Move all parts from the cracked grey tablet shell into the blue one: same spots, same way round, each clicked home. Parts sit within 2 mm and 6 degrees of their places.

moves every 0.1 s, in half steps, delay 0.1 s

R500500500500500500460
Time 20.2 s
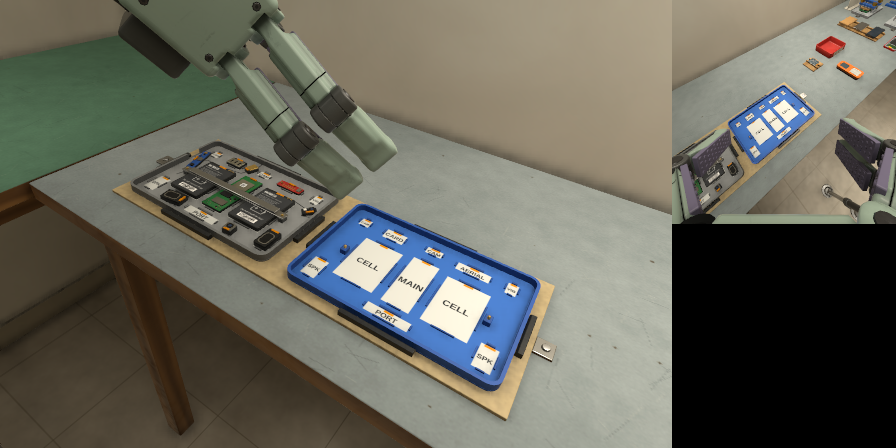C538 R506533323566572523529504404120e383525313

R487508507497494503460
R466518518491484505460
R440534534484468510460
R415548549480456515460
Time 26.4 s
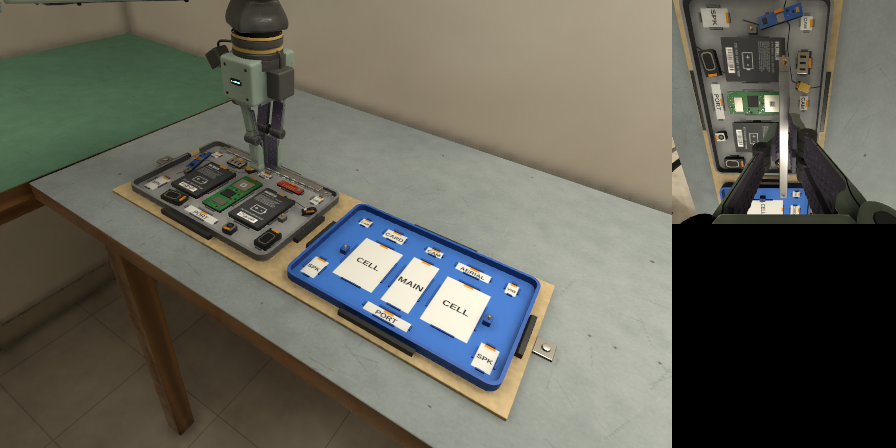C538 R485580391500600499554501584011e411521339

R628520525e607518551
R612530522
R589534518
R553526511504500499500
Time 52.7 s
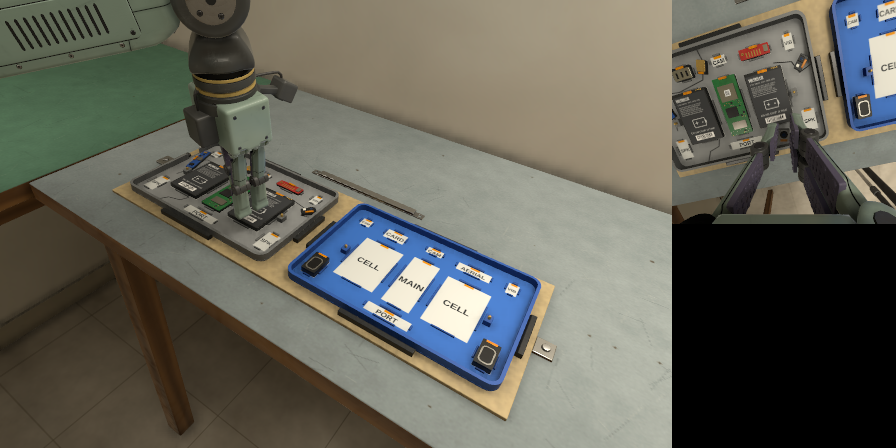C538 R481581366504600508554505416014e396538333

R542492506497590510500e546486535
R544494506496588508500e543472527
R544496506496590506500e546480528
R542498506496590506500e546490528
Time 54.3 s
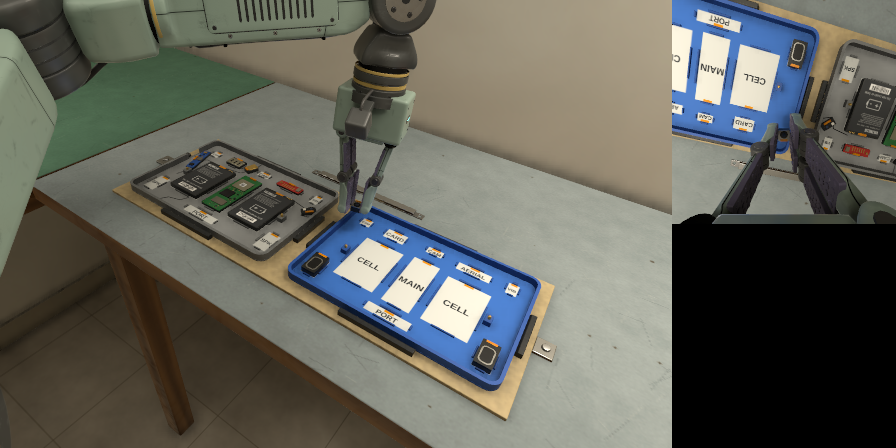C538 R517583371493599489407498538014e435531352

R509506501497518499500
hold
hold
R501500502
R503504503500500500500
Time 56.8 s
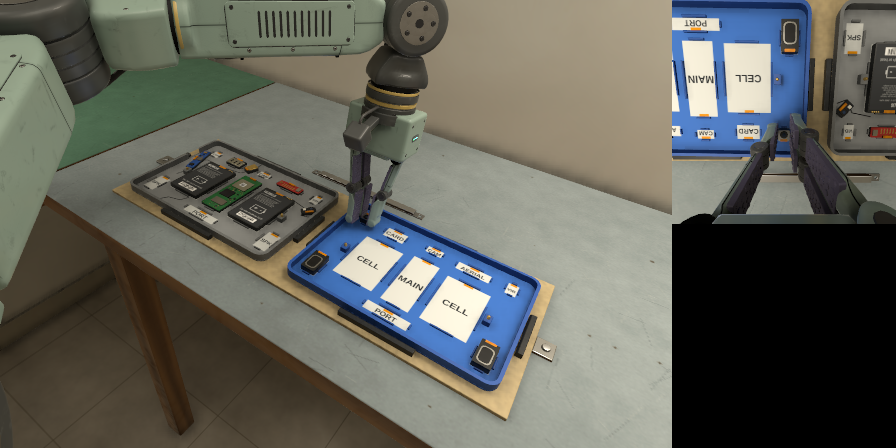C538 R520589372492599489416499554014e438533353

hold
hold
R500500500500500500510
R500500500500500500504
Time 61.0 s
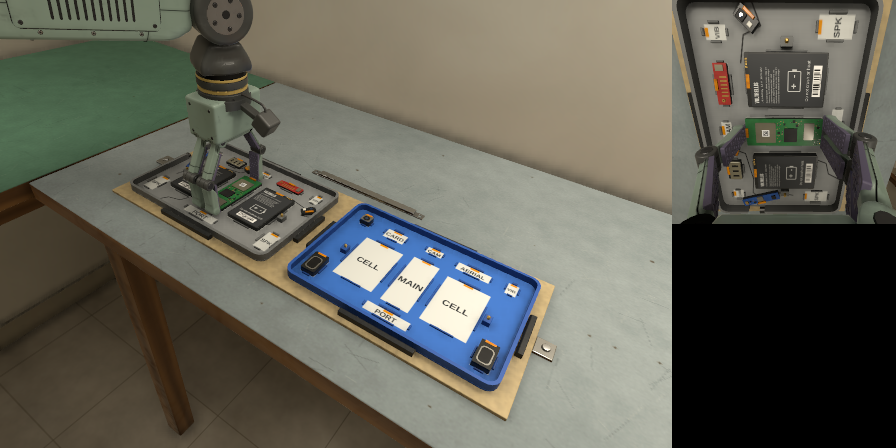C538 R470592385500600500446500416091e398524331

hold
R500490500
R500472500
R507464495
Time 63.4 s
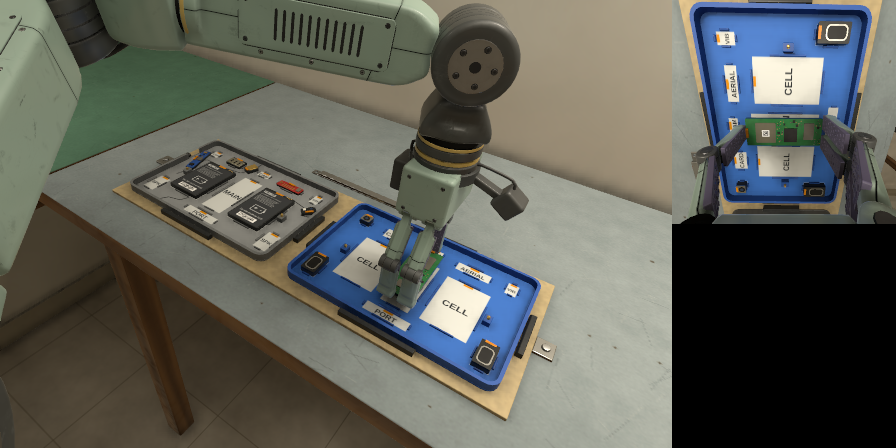C538 R534588345500600500446500416091e444523351

R498516501
R498518501
R500518500
R500518500
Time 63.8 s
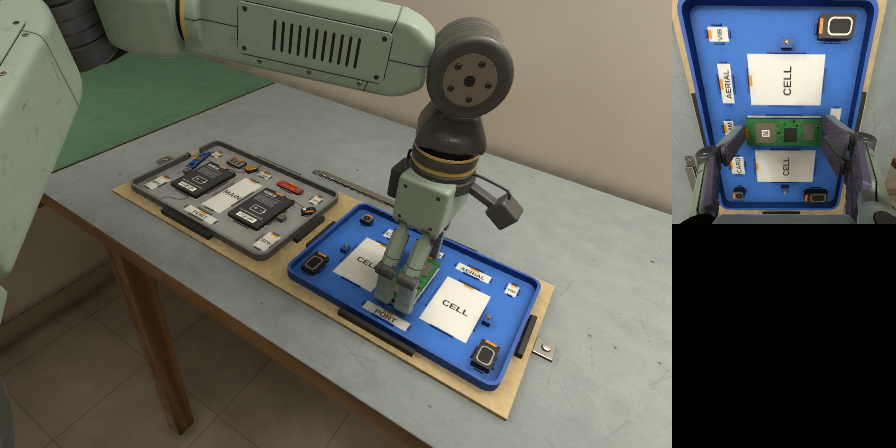C538 R533591344500600500445500416091e443524352

R500520500
R500526500
R500526500
R500522500
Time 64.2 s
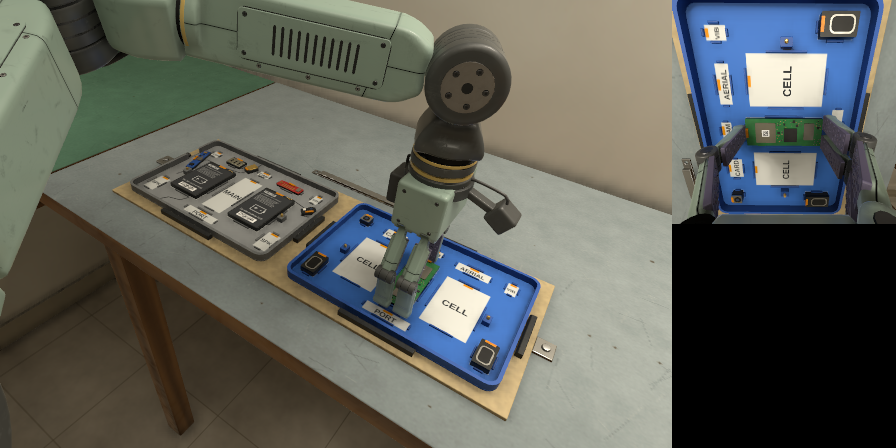C538 R533592344500600500445500416091e444525352

R500510500
R500500500
R500494500
hold
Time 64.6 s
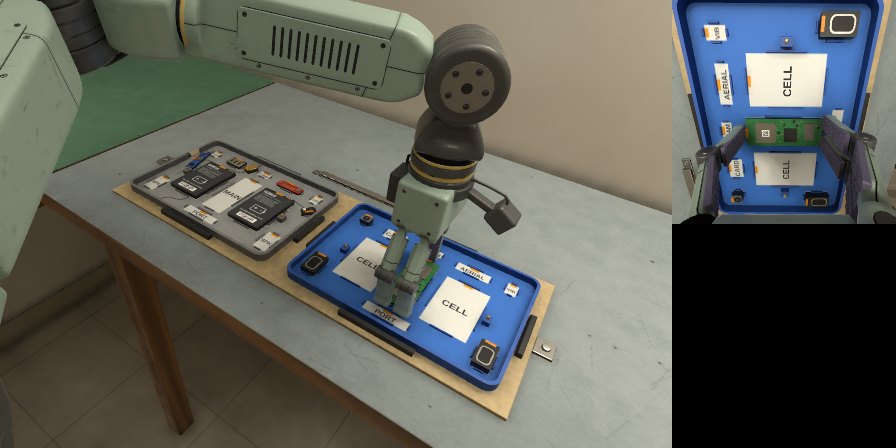C538 R533592344500600500445500416091e443525352

R500494500
hold
hold
hold
R500502500
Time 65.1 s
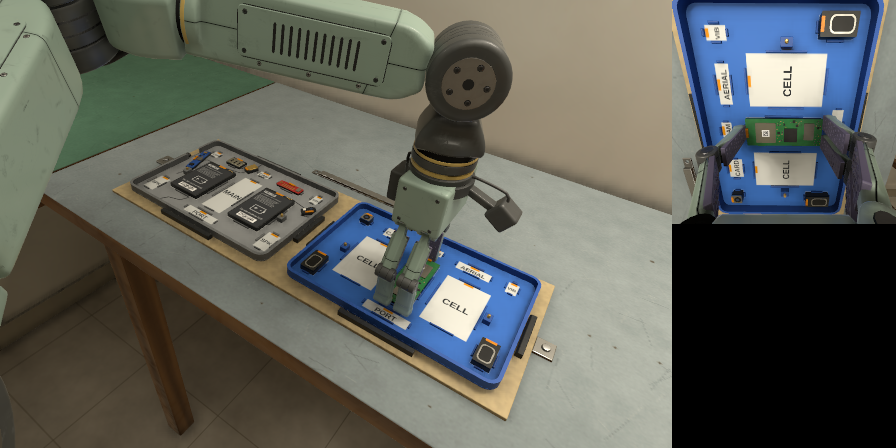C538 R533591344500600500445500416091e443524352

R500504500
R500504500
hold
hold
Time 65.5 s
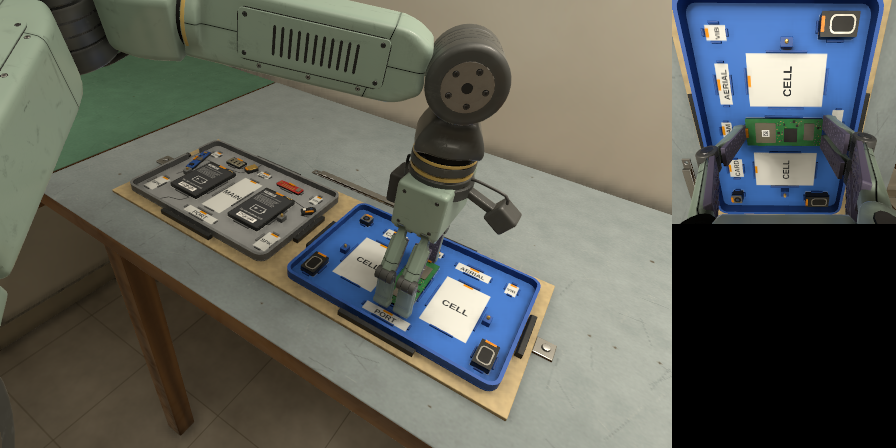C538 R533592344500600500445500416091e443524352

R500500500500500500510
R500500500500500500504
R500498500
R500482500
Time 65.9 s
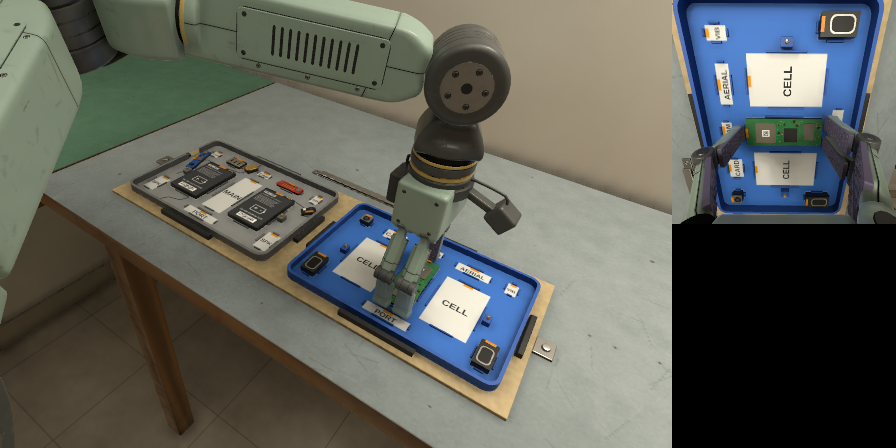C538 R533592344500600500445500416095e443524352

R499466503
R486468509
R469480519
R437482539
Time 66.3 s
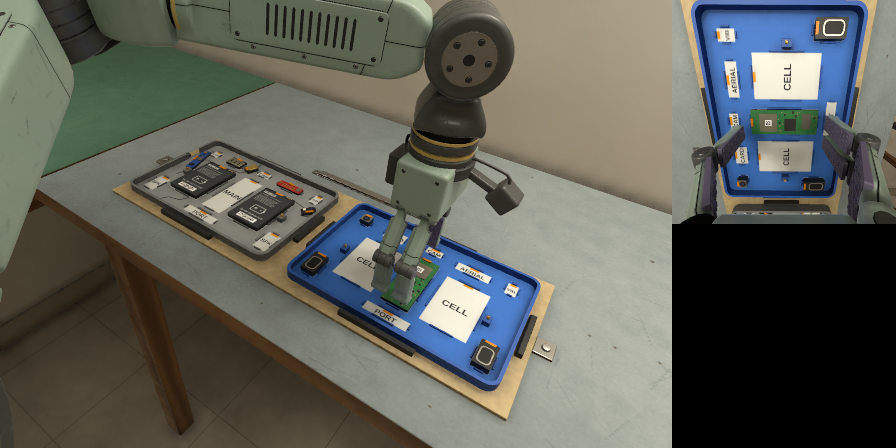C538 R531586346500600500445500416095e442522351

R412480556
R396480566
R394486567
R398490565
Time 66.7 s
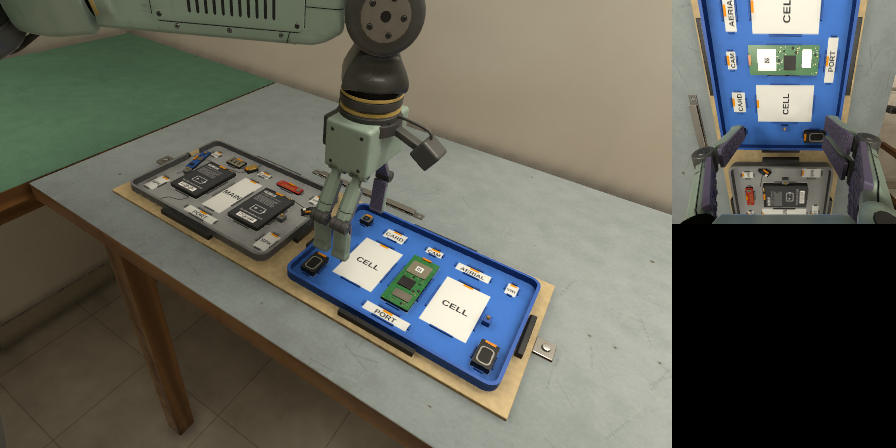C538 R510582359501600500445500416095e420523345

R394494567
R394498567
R398500565
R399504567501498502500
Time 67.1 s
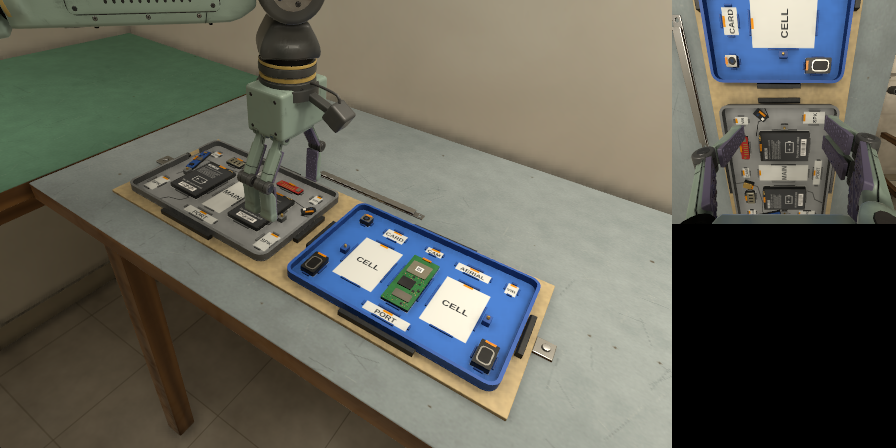C538 R490581372501600500445500416095e408526339

R394506567
R396512566
R399516563
R419518552
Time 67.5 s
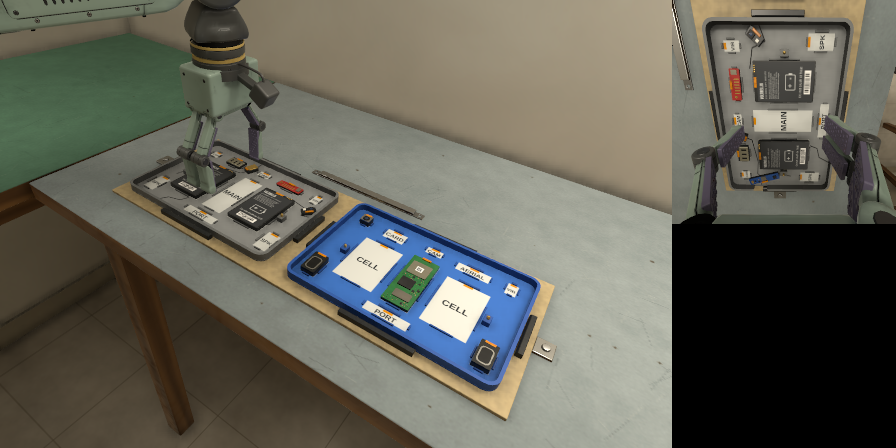C538 R465583388500600500446500416095e396530330

R443518537
R473512520
R490504508
hold
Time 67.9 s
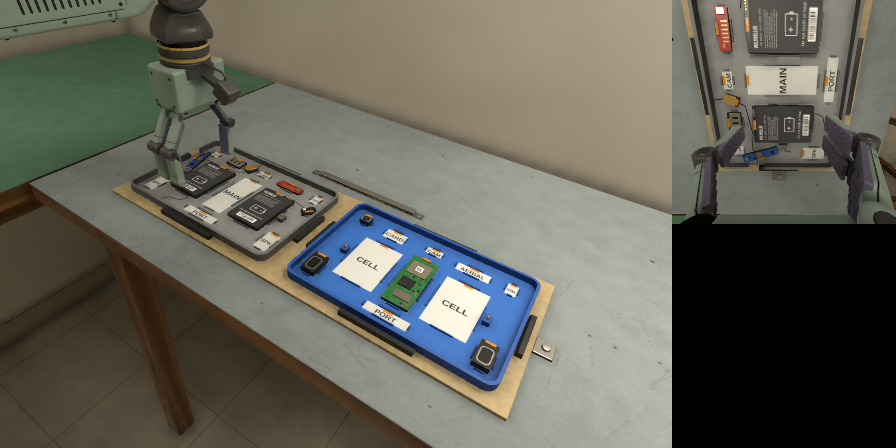C538 R457586393500600500446500416095e393532329

hold
R502506499500500500496
R502514499
R500518500
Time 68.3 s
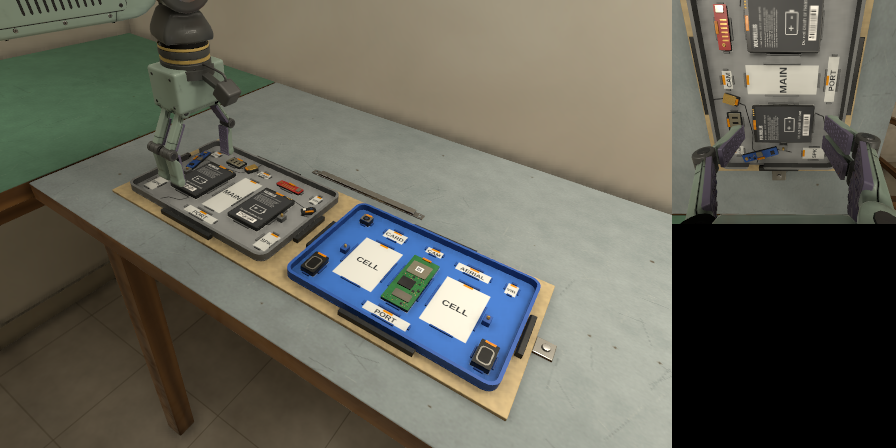C538 R457587393500600500446500416091e393533329

R500518500
R500518500
R500516500
R500510500
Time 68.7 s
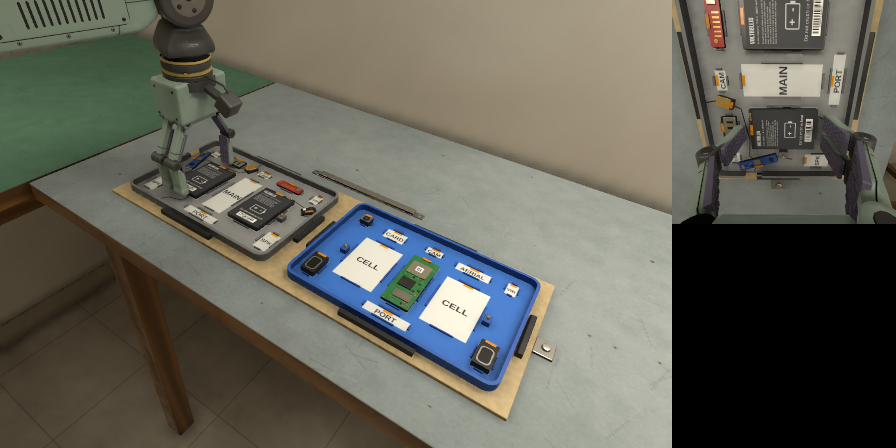C538 R457590393500600500446500416091e393534329

hold
hold
R500500500500500500481
hold
hold
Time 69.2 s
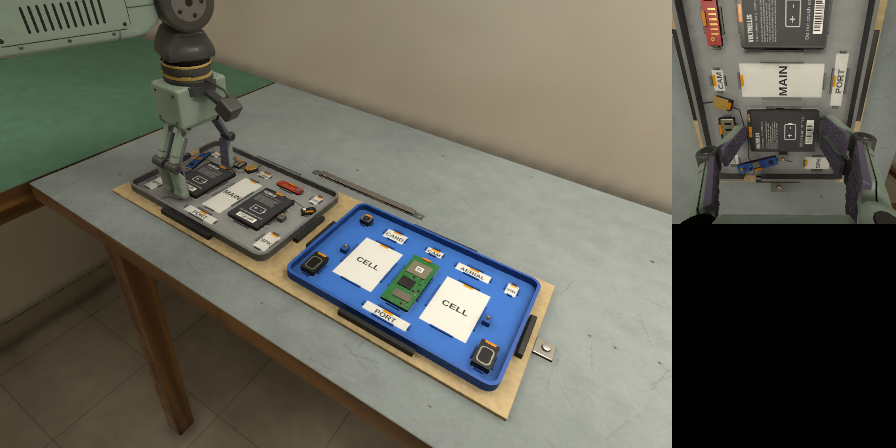C538 R457591393500600500446500416091e393535329

hold
hold
hold
R500496500
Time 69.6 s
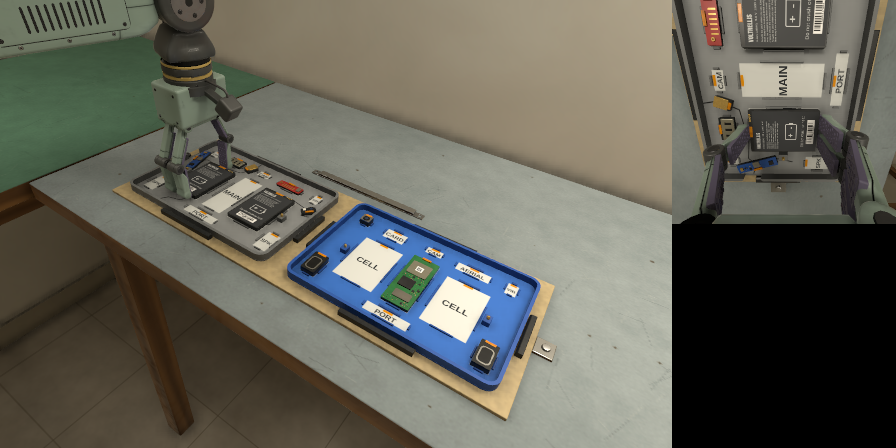C538 R457591393500600500446500416083e393535329

R500482500
R502466499
R513468493
R529476481
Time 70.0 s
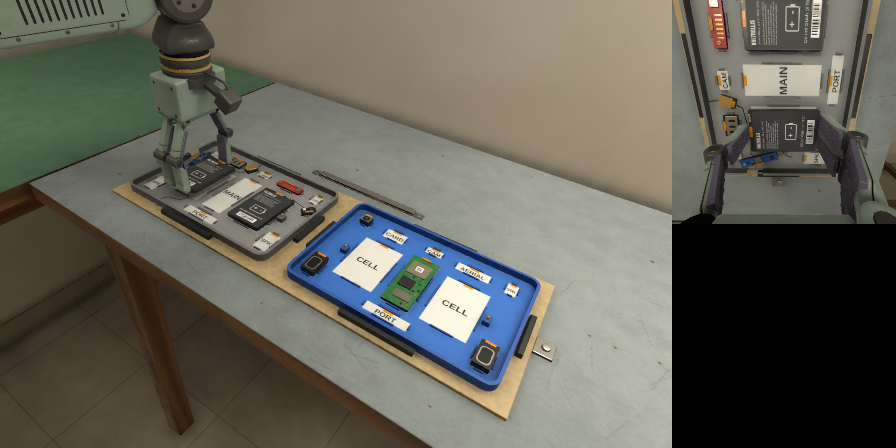C538 R457587393500600500446500416082e393533329

R561480462
R586480444
R602484435
R604488434
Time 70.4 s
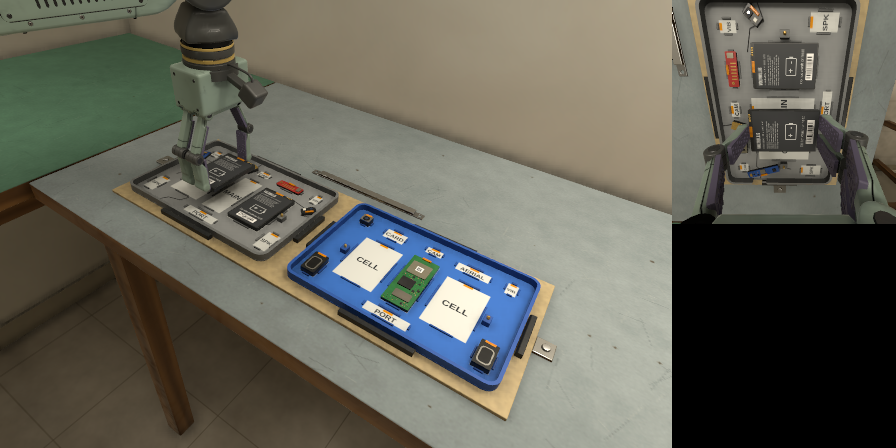C538 R472582384500600500446500416082e399528333

R602494435
R600500435
R603504432
R603508432
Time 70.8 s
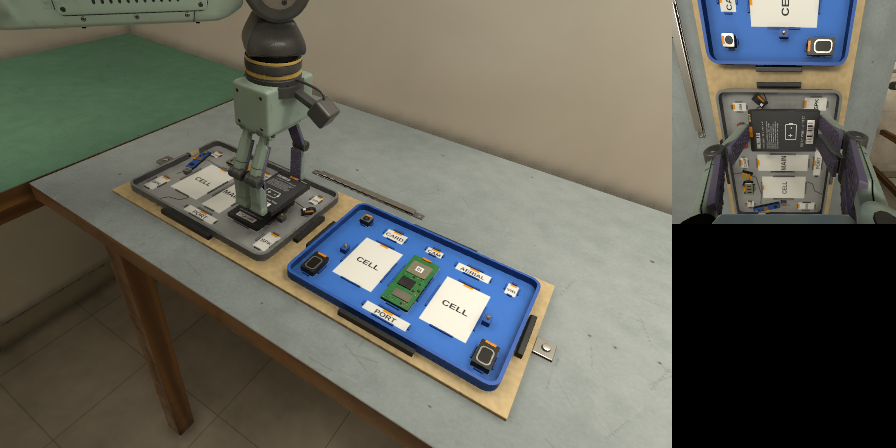C538 R491581371500600500446500416082e407526338

R604514434
R597518438
R580522449
R557520463
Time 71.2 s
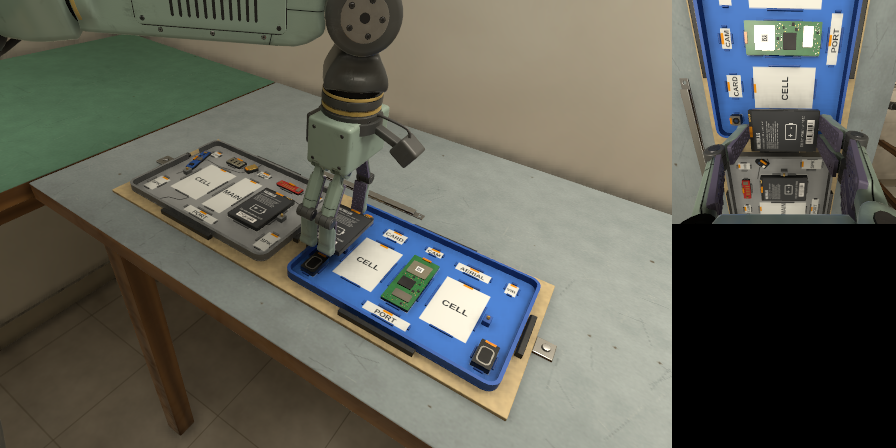C538 R513584357499600500446500416082e423523346

R529512481
R509504495
hold
hold
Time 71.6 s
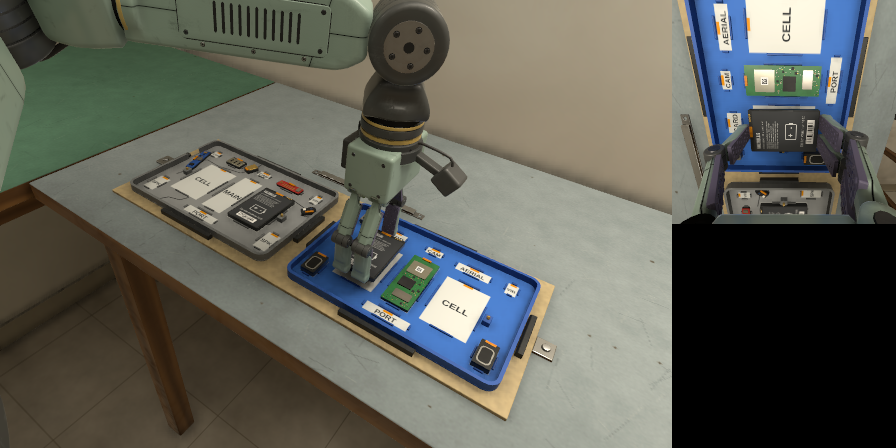C538 R520587352500600500446500416082e430524349

R500506500500502500500
R500512500
R500516500
R498516501
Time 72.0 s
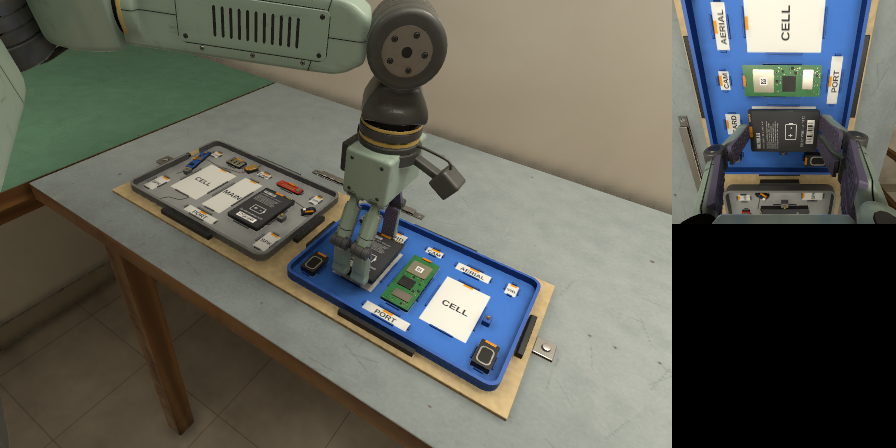C538 R520588352500600500445500416082e430525349

R498518501
R500518500
R500520500
R500526500
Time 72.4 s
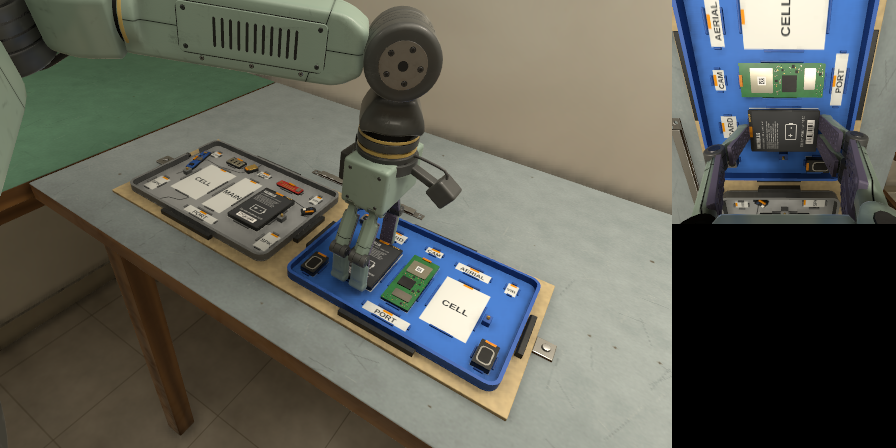C538 R520591352500600500445500416083e430526349

hold
hold
R500512500
R500500500
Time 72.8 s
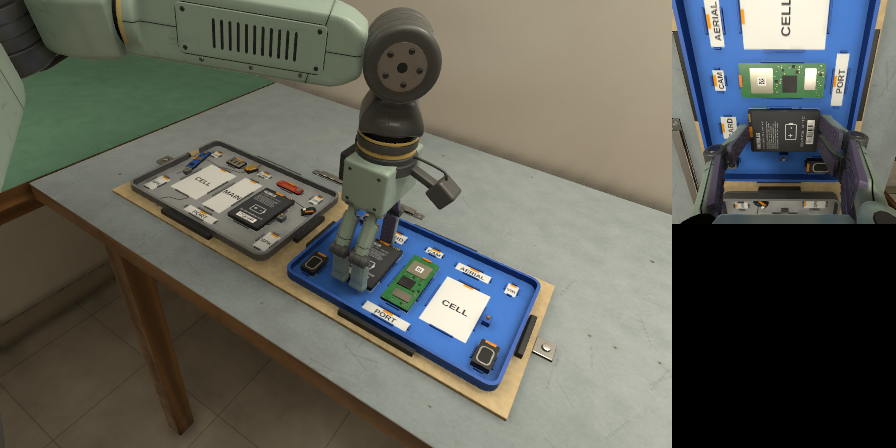C538 R520591352501600500445500416083e430526349

R500494500
R500492500
hold
hold
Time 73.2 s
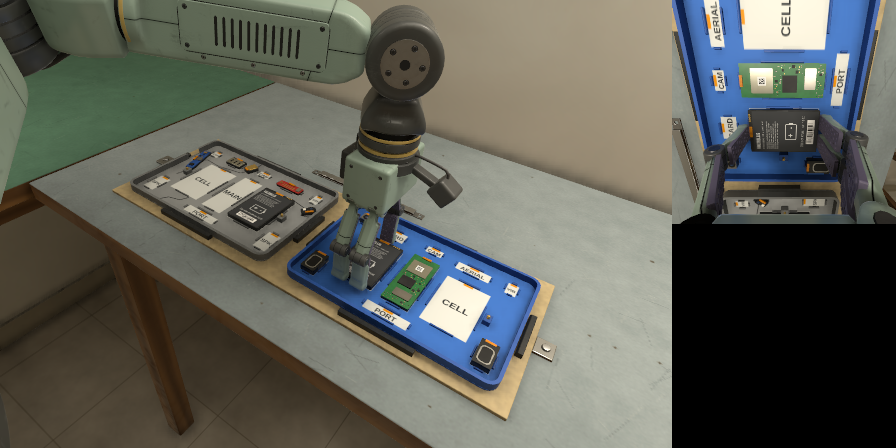C538 R520590352500600500445500417082e430526349

hold
R500502500
R500504500
R500504500
hold
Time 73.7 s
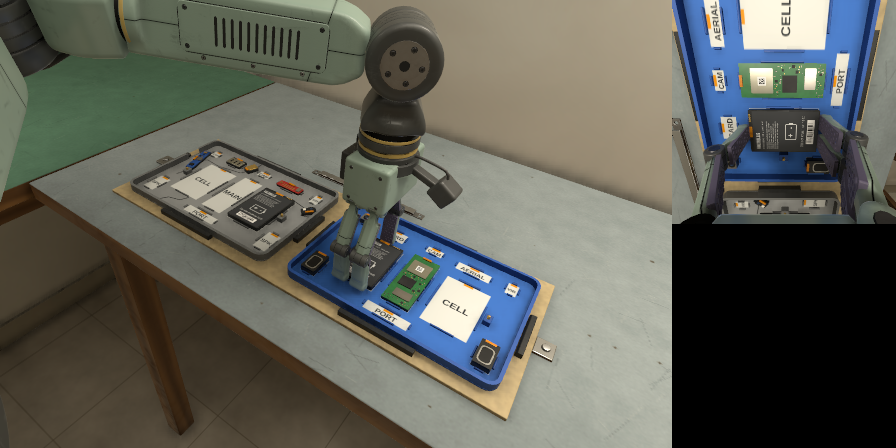C538 R520591352500600500445500416082e430526349

hold
R500500500501500502510
R500500500501500502504
hold
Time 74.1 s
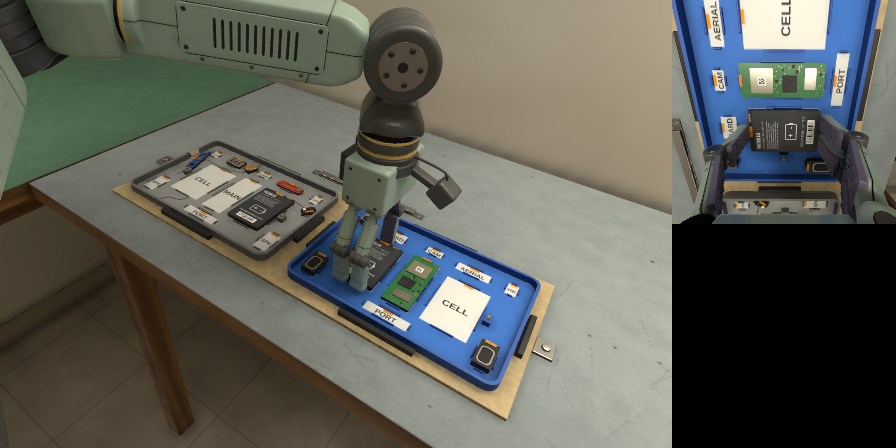C538 R520591352500600500445501417085e430526349

hold
R500498500
R500482500
R500468500
R500474500
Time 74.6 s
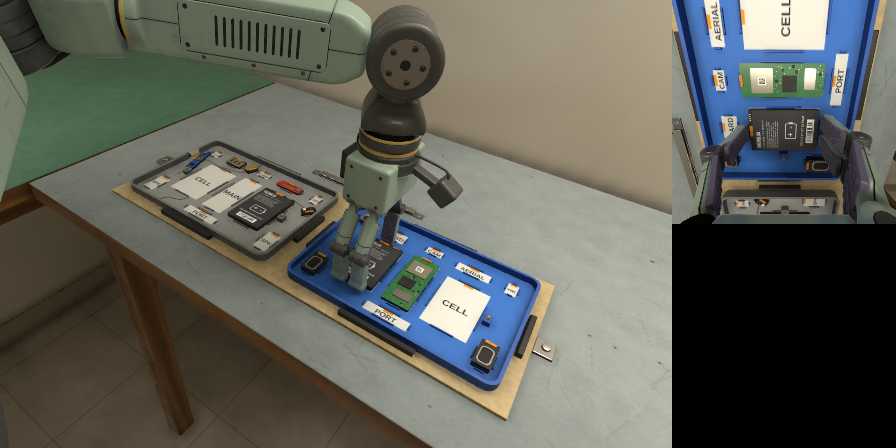C538 R520588352500600500445500417087e430524349

hold
hold
hold
R489494510500480500460
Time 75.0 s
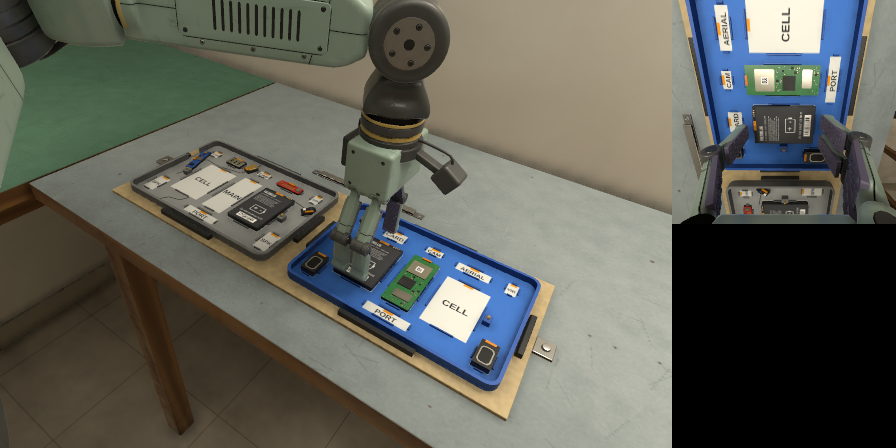C538 R520586352500600500445500416087e430523348

R474488522500456500460
R459484534499432498460
R451484541499414498460e458498483
R448486546500406500460e457510485
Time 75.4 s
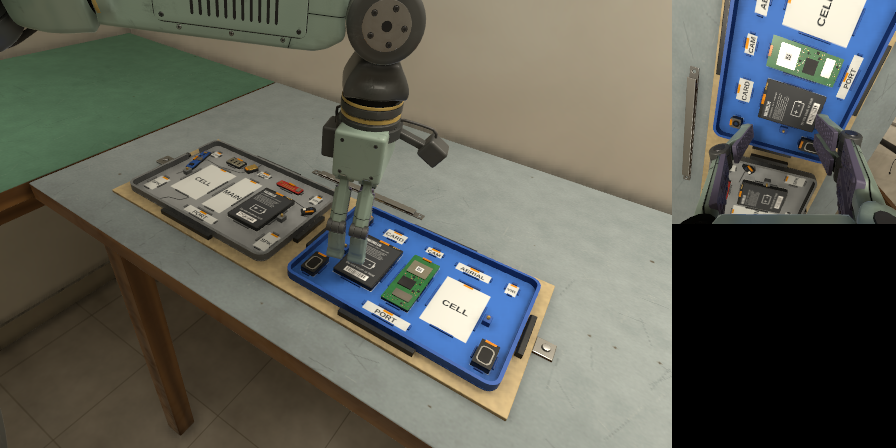C538 R514584358500600500480500402072e426521346

R447488548500404500460e462498482
R443490548498402501460e464484477
R444492547500402500460e464504483
R444494547501402502460e468510486
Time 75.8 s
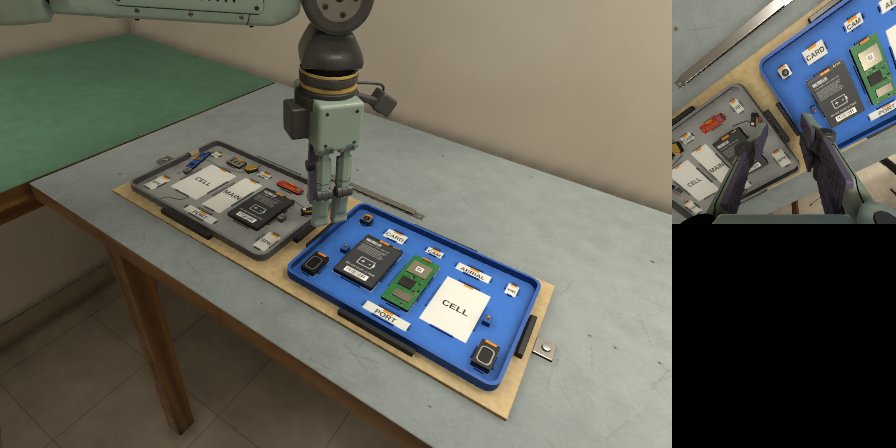C538 R502581368500600500549499413036e417520342

R446496546500404500500
R444496547500402500500
R446498546501404502500e478500486
R445500549501402502500e478514491
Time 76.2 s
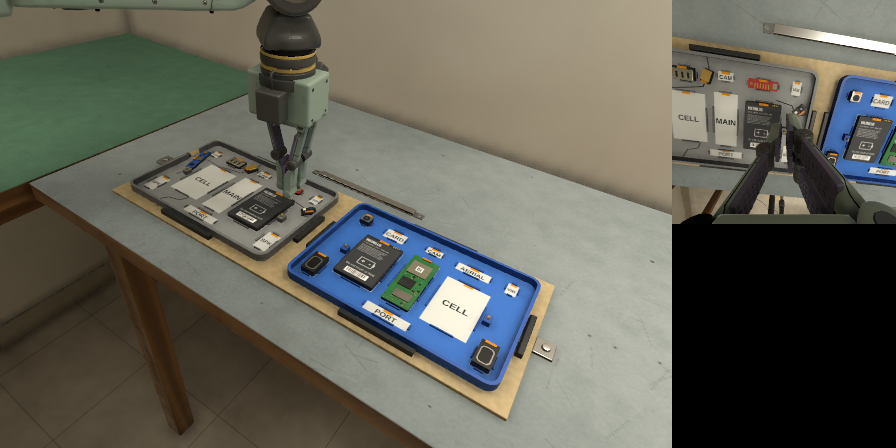C538 R491580378500600500594500467000e410520338

R446502546500404500500e479506488
R444500547500402500500
R444500547500402500500
R444504547501402502500e486502490
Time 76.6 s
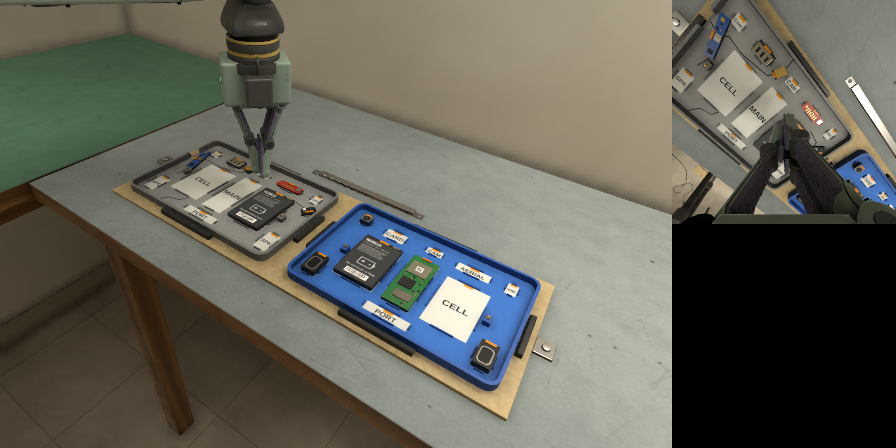C538 R479580388501600499593500537000e406521335

R446506546501404502500e487520498
R445508549500402500500
R444508547500402500500
R446510544501404502500
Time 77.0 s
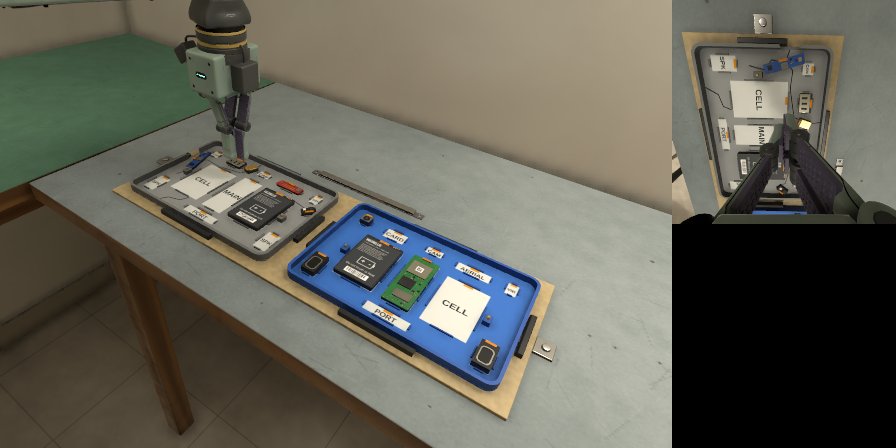C538 R467582398501600499545500589000e403522334

R448512546503406501500
R456514539503422501500
R469514526500444500500
R484508514500470500500
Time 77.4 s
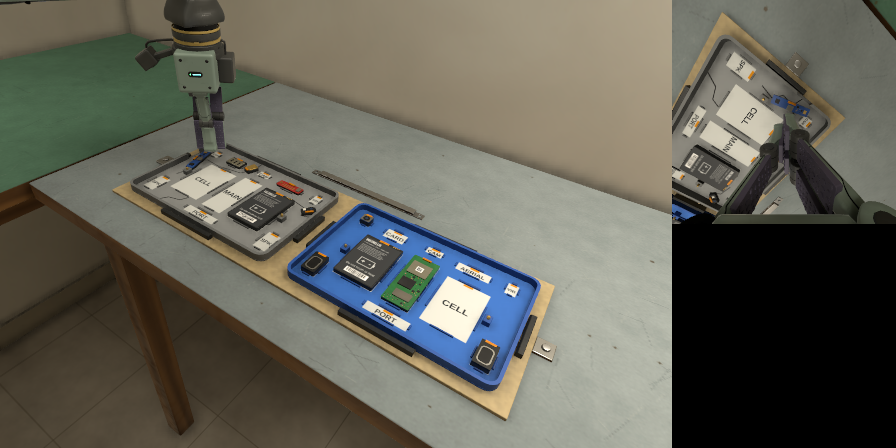C538 R457584406500600500485500599000e403521333

hold
hold
hold
R500510500500498500500
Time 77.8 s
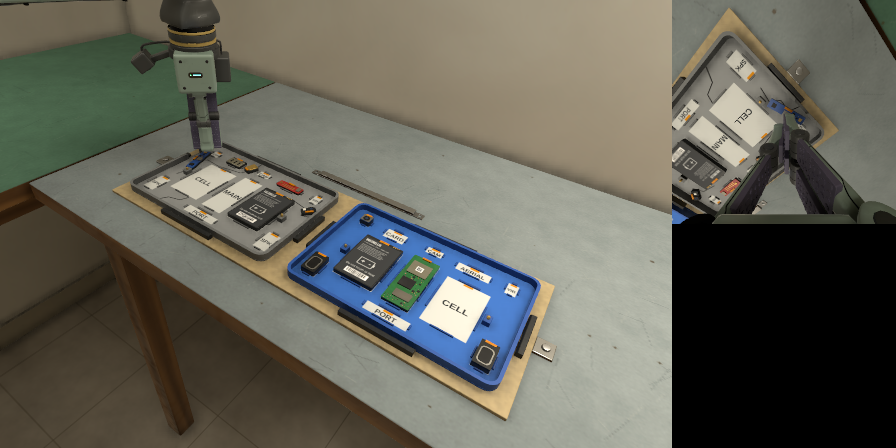C538 R456585408500600500477500597000e404521334

R503518501
R503524501
R500522500500502500500
R495514498500510500500
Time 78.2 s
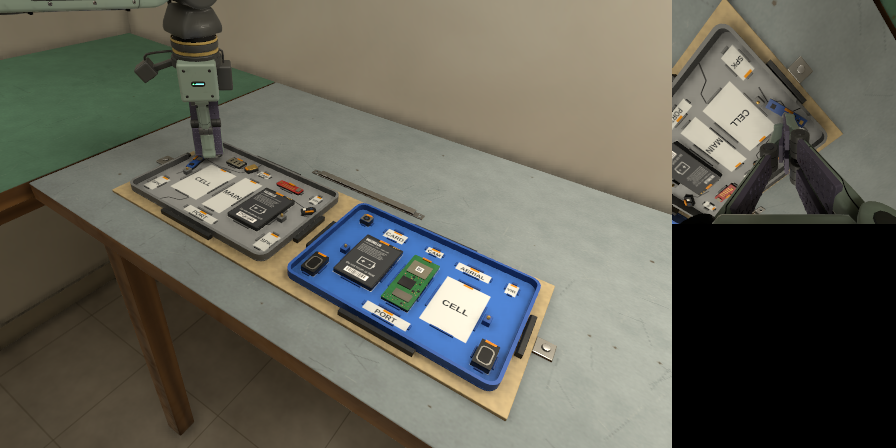C538 R456589408500600500476500597000e404522334

R492504496500520500500
R492502494500526500500
R494502494500528500500
R491502493500526500500
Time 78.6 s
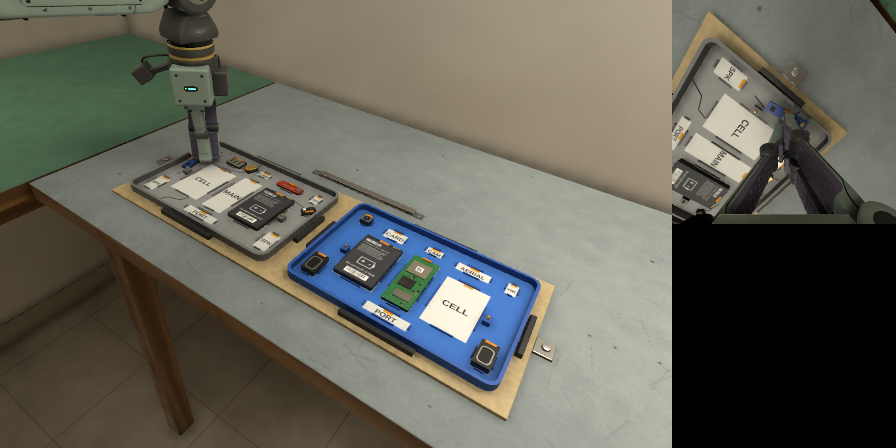C538 R455590407500600500491500600000e402523334

R491502493500524500500
R494502496500516500500
hold
R502502493
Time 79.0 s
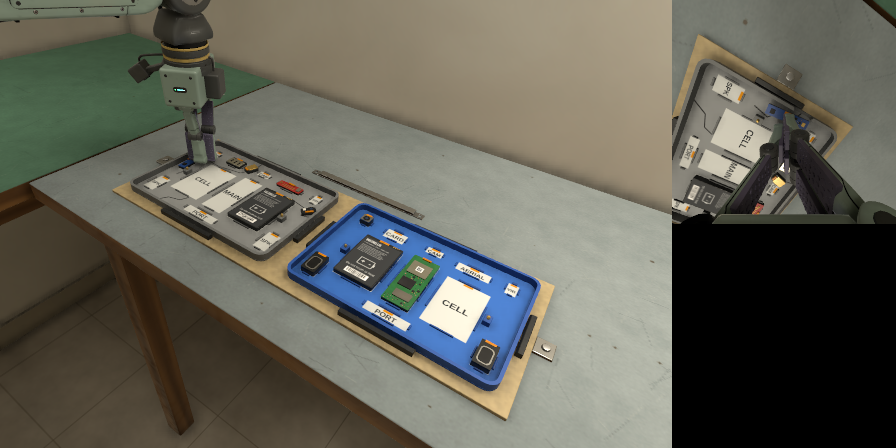C538 R453590406500600500505500600000e400524332

R504502488
R505502483
R504502486
R503502490
